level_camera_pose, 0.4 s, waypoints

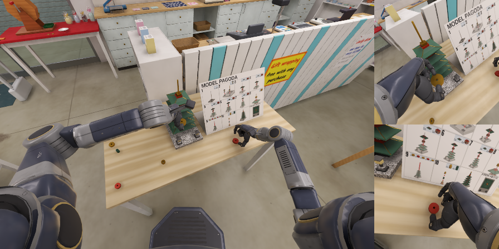R 278 652 408, -34 94 -4, -13 0 99, 36, tips 15 12 112, 15 82 112, 6 44 74, -10 40 66, -22 39 60. L -24 468 375, 34 94 4, 13 0 -99, 18, tips 17 -24 107, 17 -69 108, 6 -45 63, -10 -42 56, -22 -41 51. Base. Camera 679, 0 79 62, 100 0 0
R569663352466594496487500599036t500500500i500500500m500500500r500500500l500500500 L494617344534594504513500401018t500500500i500500500m500500500r500500500l500500500 B500500500

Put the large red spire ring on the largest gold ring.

Ri499500500m499500500r500501499 L496595355534594504513500401003t501490496i502510496r500499499l501501501
